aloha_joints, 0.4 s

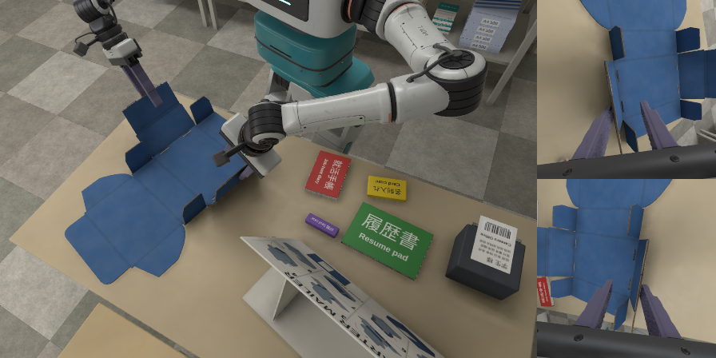R joints 92 56 -93 100 -67 70 -141, 470 -173 136, -1 47 -88, 1 -88 -47, 48. L joints 109 54 -115 103 -60 59 -140, 465 161 136, 2 -47 -88, 2 -88 47, 48. Torso joints 340. Base. Camera 737 596 823, -36 -42 -83, -70 71 -6
[1.899, 0.935, -1.999, 1.795, -1.046, 1.029, -2.448, 0.38, 1.614, 0.975, -1.627, 1.738, -1.178, 1.224, -2.466, 0.38, 0.340, 0.000, 0.000, 0.000]

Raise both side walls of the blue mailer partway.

[1.927, 0.728, -1.971, 1.777, -1.081, 1.025, -2.243, 0.31, 1.670, 0.791, -1.634, 1.749, -1.240, 1.232, -2.247, 0.32, 0.341, 0.000, 0.000, 0.000]
